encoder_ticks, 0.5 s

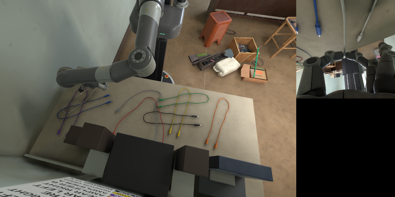R joints -13 101 -75 93 -66 -119 -89, 382 -250 67, -51 27 -82, -62 -77 13, 4, tips 0 -18 158, 30 103 173, 0 9 160, -30 103 173. Torso joints 898. Base. Camera 817 158 863, -42 -10 -90, -22 98 0
1903,3196,1200,3101,1296,694,1031,4,0,-18,158,30,103,173,0,9,160,-30,103,173,898,0,0,2048

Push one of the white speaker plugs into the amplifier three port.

1874,3069,1266,3297,1309,673,1251,0,0,-5,150,30,94,176,0,-9,148,-30,108,171,902,0,0,2048
